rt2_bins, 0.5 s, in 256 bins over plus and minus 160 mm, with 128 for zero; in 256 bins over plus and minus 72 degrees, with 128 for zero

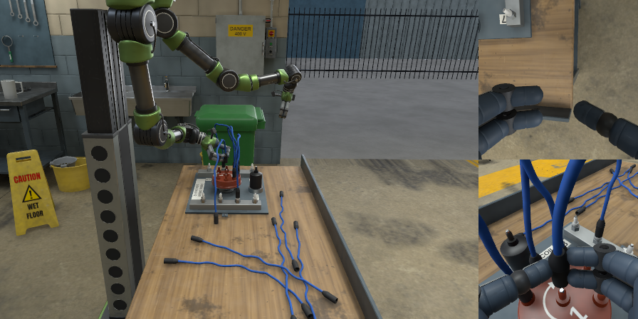R 362 94 172, 70 -59 -41, -64 -77 0, 11, tips 0 -13 129, 12 15 128, -12 15 130. L 639 443 268, -20 -21 -96, 8 97 -23, 26, tips 0 22 129, 12 -21 130, -12 -21 130. Base. Camera 425 -1406 750, 0 93 -36, 100 1 1

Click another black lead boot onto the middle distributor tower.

0 128 128 126 128 128 128 255 128 125 130 128 130 130 128 130 130 128 128 128 128 128 128 202 128 128 128 128 128 128 128 128 128 128 128 128
